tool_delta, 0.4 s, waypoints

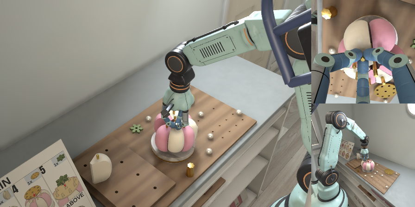R 85 806 842, 0 100 -1, -53 1 85, 2, tips 0 -10 145, 8 4 146, -8 4 146. Base. Camera 970, 1 65 76, 100 -2 0

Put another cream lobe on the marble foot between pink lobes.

R497505504501501502498t500512493i486491491m514491491
